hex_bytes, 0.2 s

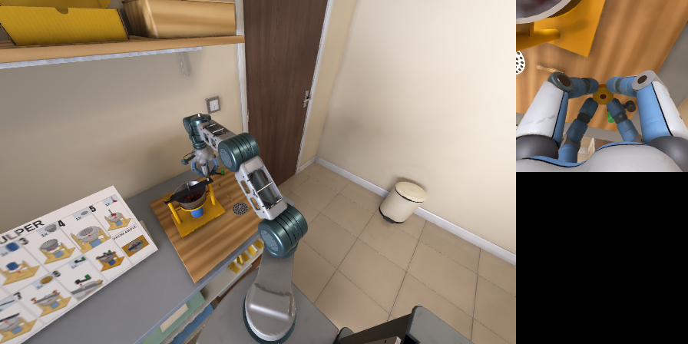R -252 569 640, -1 100 0, -24 -1 97, 24, tips 0 -19 157, 21 0 157, 0 23 157, -22 0 157. Base. Camera 700, 0 66 75, 100 0 0

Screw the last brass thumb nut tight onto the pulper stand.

7097726768087F45CFF11800800800800800800800800800800800800800800800
